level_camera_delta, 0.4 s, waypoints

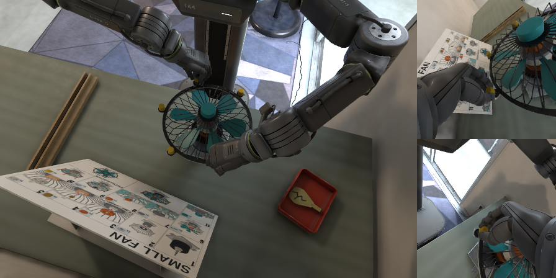R -11 573 462, 0 100 0, 100 0 8, 6, tips 13 28 104, 21 45 105, 5 49 105, -9 36 47, -18 35 43. L 53 574 208, 0 100 0, 100 0 7, 7, tips 13 -28 104, 20 -49 105, 5 -47 106, -8 -36 47, -18 -35 43. Base. Camera 732, 3 90 42, 100 -4 0

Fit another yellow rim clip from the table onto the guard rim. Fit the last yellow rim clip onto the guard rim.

R499507500500500500494t502515495i497491496m501493497r500499500l500500500 L501507500500500500493t500489496i499507498m500506497r500501500l500500500 B500500500
